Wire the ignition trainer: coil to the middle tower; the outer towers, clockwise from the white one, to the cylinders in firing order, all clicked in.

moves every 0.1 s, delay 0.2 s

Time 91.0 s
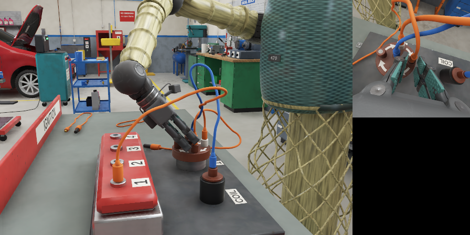C514 R506567453565575512518500402025e492467549

hold
hold
R496492499
R491483499
R486478502
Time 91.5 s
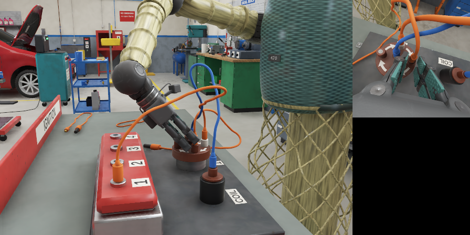C514 R506566453565575512518500402025e492466549

R484478507500501501500
R482480515499504505500
R481484522498508510503
R485489524497511513500
R490494522497512514504
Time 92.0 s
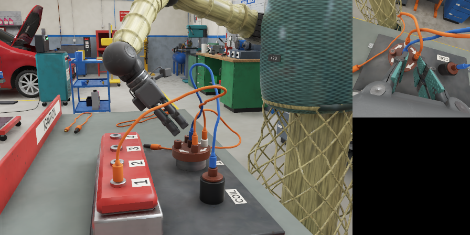C514 R497556459560580507512500401028e490454558

R492498519498512514500
R492499519499512514500
R493499520499512514503
R494500521499512515506
R495501520500511515500
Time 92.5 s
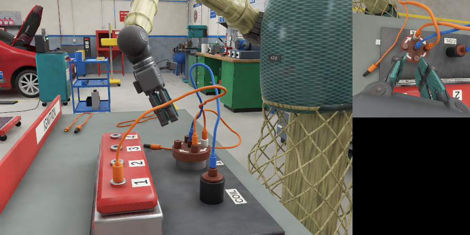C514 R492554472534594492487496401037e493432570

R496502518500510514500
R498502511500507509500e510484503
Re489506513
Re478517518
Re476520519
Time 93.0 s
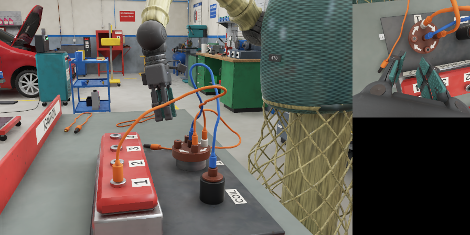C514 R491555478517598488475493403038e499420573

Re477522519
R502499499e477525519
Re477527519
R499501501500501501500e481523517
R498503509500505506500e497500509
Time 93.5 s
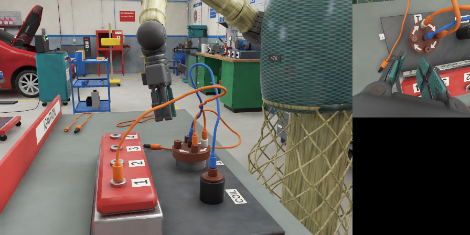C514 R491555478517598489475493403038e487432584

R498503515501509512500e516473498
R499502518501511515500e529459487
R498503519502511515500e536457478
R496505519503511515500e542459471
R495505519503511515500
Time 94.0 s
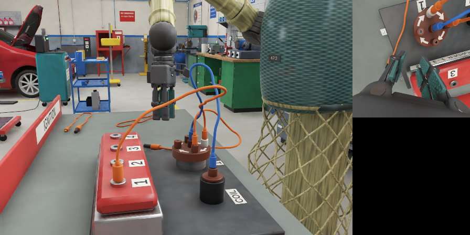C514 R490557485496599490462489408038e495421581

R497505518503511515500
R498505518504511515500
R498507517505511515500e550485455
R496508517505511515500e547494456
R496509517505511515500e535502462
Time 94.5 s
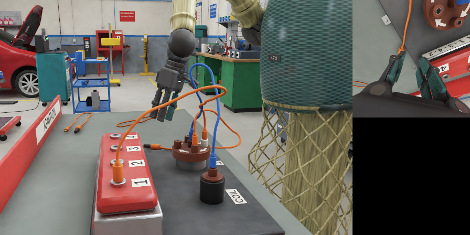C514 R488560495468595500448482417038e521406559

R497510516506511515500e518510471
R498511513506510514500e507516476
R498514511506509512500e501520479
R498516509505507510500e493523484
R498519508504505508500e486524489
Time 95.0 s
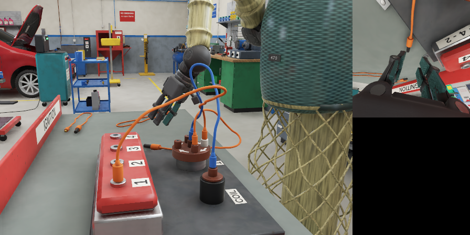C514 R486567504446582519437476426038e531411544

R498518505e484521494
R499514501501501501500e485516498
R500507499e491509500
Re497503500
R501500500
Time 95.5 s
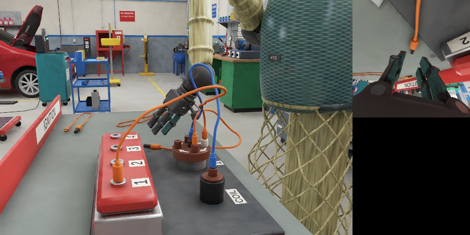C514 R485574505442578524436474428038e524420541

hold
hold
hold
hold
hold
R499505499502499501495e495508498
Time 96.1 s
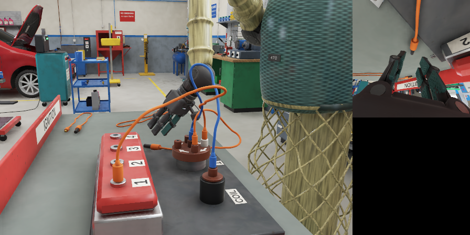C514 R485574505442578524436474428038e524420541

R498511498505497501500e490516496
R497516497507495502500e486523495
R498517497508495502500e483526496
R499517497507496502500e482527497
R499517498504497502500e487523496
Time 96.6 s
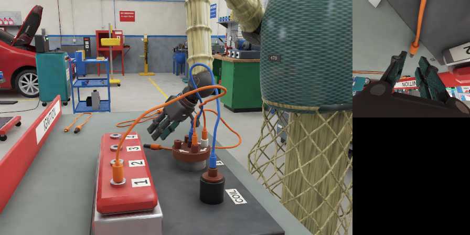C514 R484581504439574528441481421033e518429540

R499515497502498501500e490518497
R501510498e490515500
R501505499e493508502
R501505499500500500468
hold
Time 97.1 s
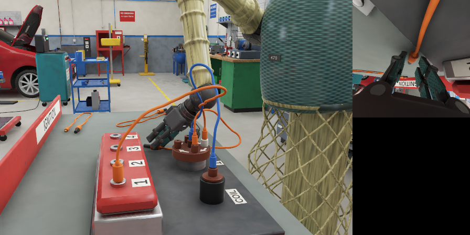C514 R484586504437572529443482420033e512437540

hold
hold
hold
hold
hold
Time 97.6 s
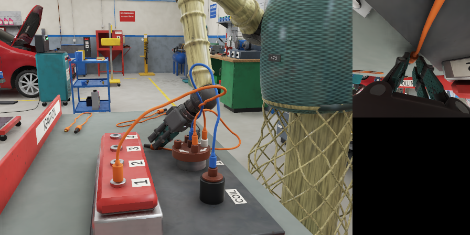C514 R484586503436571529443482420018e512438539

hold
hold
hold
R500494501
R499483501500500498500
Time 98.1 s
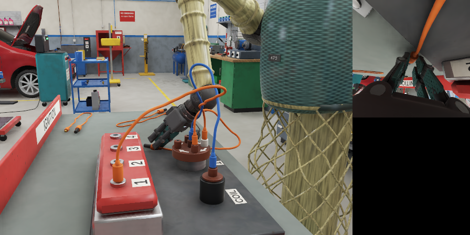C514 R484586503436571529443482420018e512438539

R497468500499501498500e499475519
R495458499499501497500e497469526
R492453496497502495500e493467534
R490451493496503492500e489468541
R488451492495504490500e486473546
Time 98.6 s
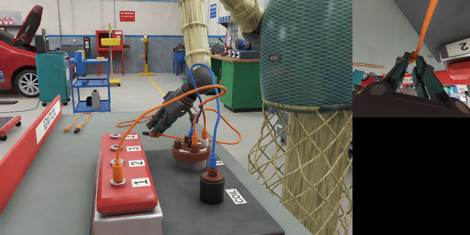C514 R482568502440575528442483421018e511424551

R486450491494504489500e484478549
R486451490493504488500e483483549
R485452488493504488500e483488545
R484453485493504488500e484494540
R483455482492503488500e484500534
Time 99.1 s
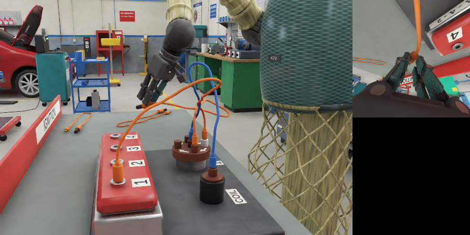C514 R474539496461590520432487427018e504413576

R482456479492503488500e485504528
R482458476491504489500e486508520
R482462473491504489500e486512512
R481464470491503489500e487515506
R480465466490503488500e487518500
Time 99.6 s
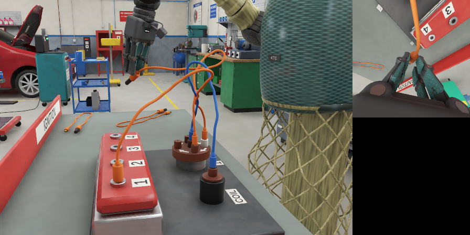C514 R465518486481598508426491433018e496416589

R479467465490504488500e488520494
R479470462489504489500e489522488
R480475459488504489500e490526483
R483485456488504489500
R487498454487503488500
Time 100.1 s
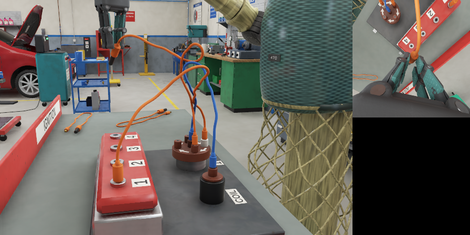C514 R453500466503599490421496439018e490427585

R496520460487503489500
R504539471487504489500
R509548484486504490500e478538514
R511552494486503490500e475540523
R512553498487503490500e477541525
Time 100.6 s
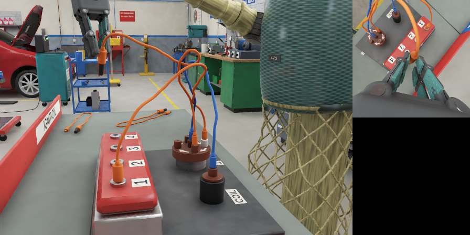C514 R451512449521592466416499445018e483446579

R512552499488503491500
R511549498490502493500
R510545498492501495500
R508539499495501497500
R505530499
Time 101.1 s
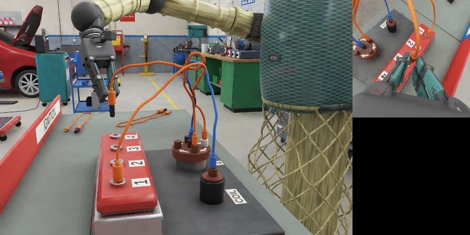C514 R456538447531579448414500449018e473467589

R503522499
R503515500500500500500e498512500
R502508500
hold
R500500500
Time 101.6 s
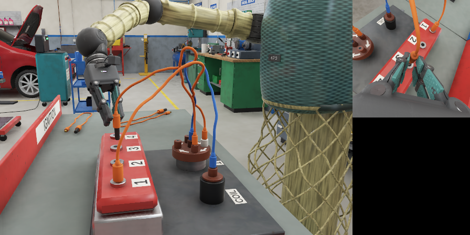C514 R457549447532578446414500449018e472474589

hold
hold
hold
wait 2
R499503499499500499500
R498507498498501498500
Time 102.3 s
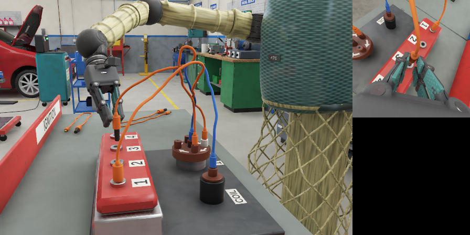C514 R457549447532578446414500449020e472474589

R499509498498501498500
R499507499
R500505499
R501505500
R501507500
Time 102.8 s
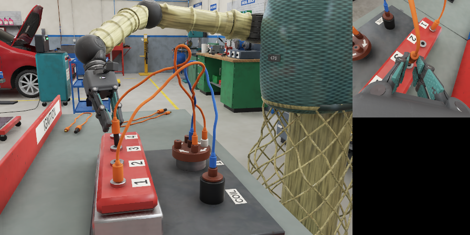C514 R456553446533576444414500450020e472478589

R500508500
R500509500
hold
hold
R500508500
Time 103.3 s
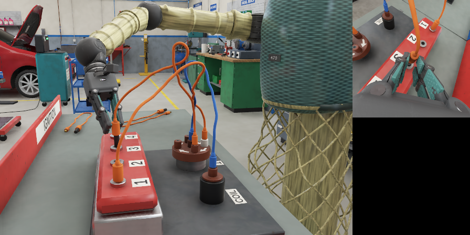C514 R456554446534575442413500450020e471479590

R500502499
R500497499
R500496500
R500497501
R500500502
R499503501
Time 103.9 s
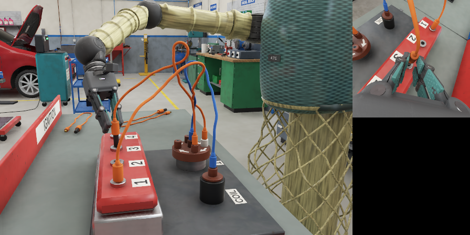C514 R456553446533576444414500450020e472477589

R500507500
R501508499
hold
hold
hold
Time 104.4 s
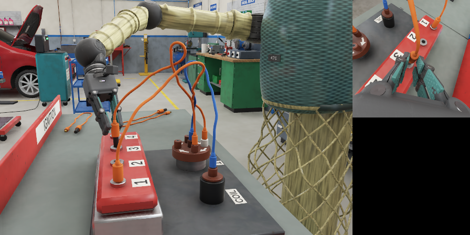C514 R456555447533576444413500450020e472479589

hold
hold
R501504500
R501509500
R501512500
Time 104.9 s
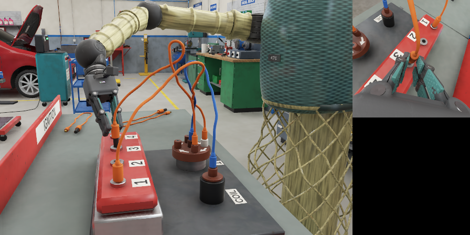C514 R456555447533576444413500450020e472479589

R501515499501499500500
R501517499503499501500
R502519498
R502521497504501502500
R502523497505500502500
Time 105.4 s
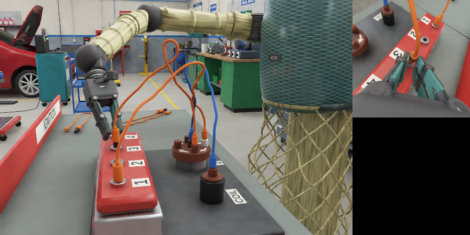C514 R456558447533575443414499449020e471482588

R502522497
hold
hold
hold
R501505497502501500500
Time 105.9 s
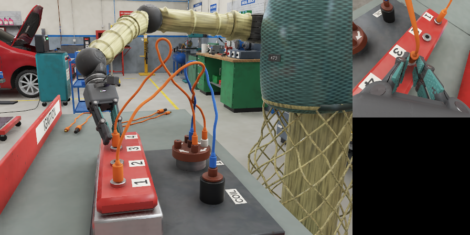C514 R456561447533576444414500449020e472482587

R501499499500501499500
R501497499
hold
R501497498
hold
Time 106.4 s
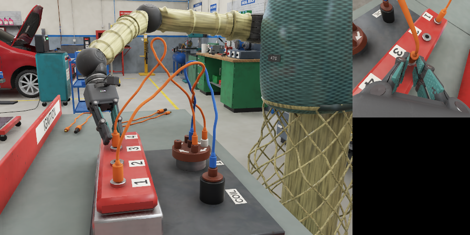C514 R456562447532576444414500450020e472481588

hold
R501498499499500499510
R501499499
hold
R500500500
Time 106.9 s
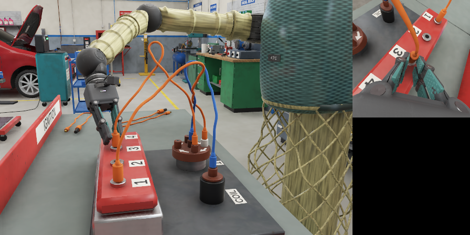C514 R456561447533576444414500449030e472482588

hold
hold
hold
hold
hold
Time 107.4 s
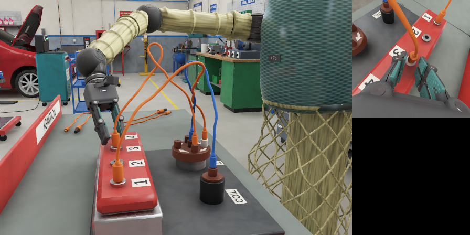C514 R456561447533576444414500450030e471482588

hold
hold
R498491505e498499508
R495482510498500500500e496494515
R490475516497501500500e495490524
R487473522497503499500
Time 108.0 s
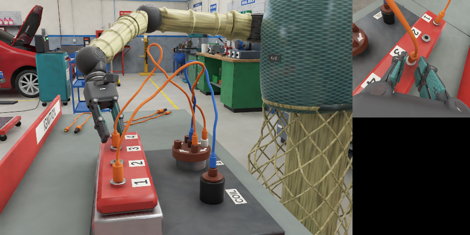C514 R455558449533575443414500450030e471481592

R483474528498507495500
R482478532500511492500
R483483531502514490500
R487487527503514489500
R489491523503514488500
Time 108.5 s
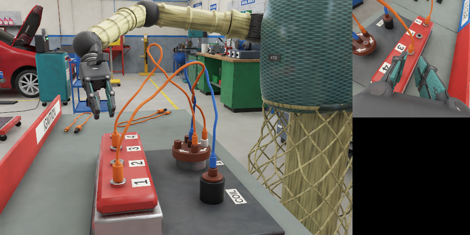C514 R446545466530570436406510467030e468474610

R489492521503515488500
R489494522504514488500
R489494522503514489500e500495522
R490495521503514489500
R490496521503514488500
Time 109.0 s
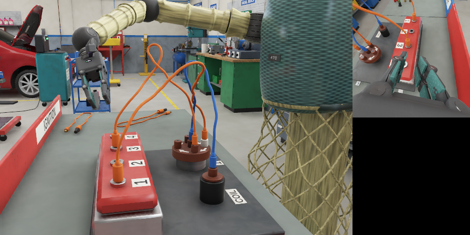C514 R440541478527567431405532494030e468469622

R489495521503514488500
R489496521503514488500
R489497521503514488500
R489497521503514488500
R489498521503514488500
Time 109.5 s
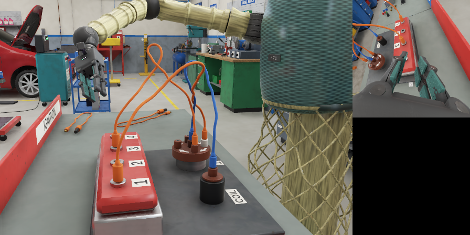C514 R435539488524565428416551518030e469465633

R489498520504514488500
R488498520504513487500
R489499520504513487503e502498514
R488500521504513487500e502498514
R489500520503513488500
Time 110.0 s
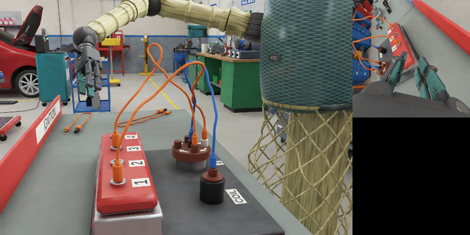C514 R429538500521564426438567541032e471462642

R489501519503513488500
R489502519504513487500
R489502519504512487500
R489502519504512487500
R488504519504513487500
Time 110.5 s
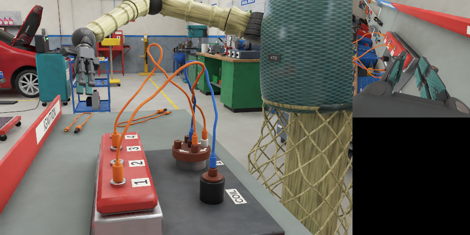C514 R422539511518564425467576556033e473459648

R488504519503514487500
R488504518503513488500
R488505519504513488500
R489505518504513487500
R489505517503513487500
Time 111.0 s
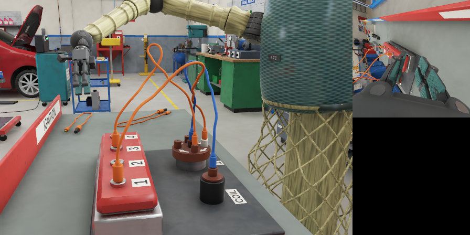C514 R416542522515564425502576565033e474457652

R488506517503513487500
R489507517504513487500
R489508517504513487500
R488508517503513487500e501502505
R488508517503513488500
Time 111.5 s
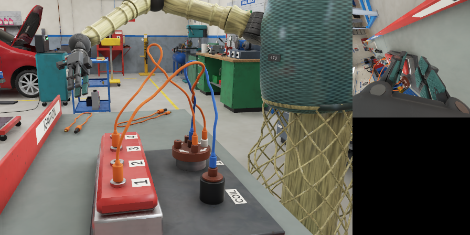C514 R410545532513565425536568564033e475455654

R488509518504514488500
R488508516503514487500
R489509516503513487500
R489510516503513488500
R488510516503513488500
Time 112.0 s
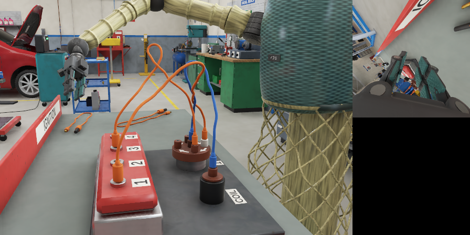C514 R403550541510565425567552554033e476456655

R488510516503513487500
R488510516504514487500
R489511516504514488500
R489510515503514488500
R489512516503514488500
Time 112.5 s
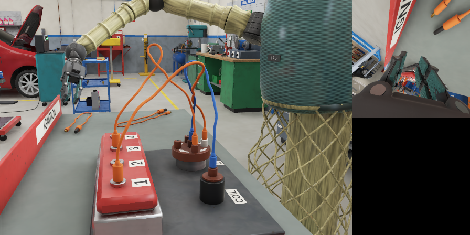C514 R396557551507568427590528534033e475455653

R488514516503513488500
R487516517503513489500
R488518517503512490500e497509497
R489521516504510492500e497510496
R491523514504508494500
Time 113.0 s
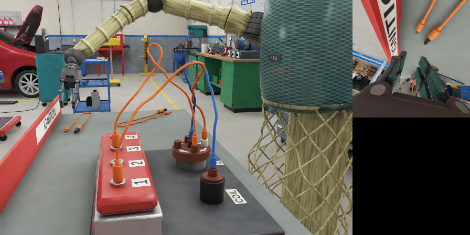C514 R389566561504570428599506512033e474458651

R494521508503505496500
R498518503502502498500
R500509500501501499500
hold
hold
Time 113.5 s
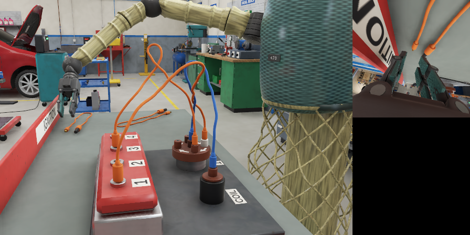C514 R387575564504572431600500506033e472464648

hold
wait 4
R501499499
hold
hold
hold
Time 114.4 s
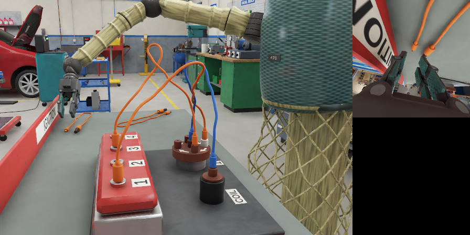C514 R387574564504572431600500506033e472463648

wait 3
R501508494501500501494
R501517490502500501500
R501523490502501500500
R501525494502501500500
R501520498
R501513500
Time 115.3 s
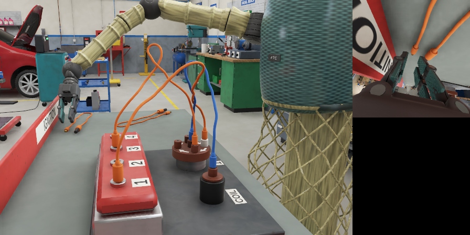C514 R387582560503574433600500505027e470468643

R500506500
hold
hold
R501501500500500500473
hold
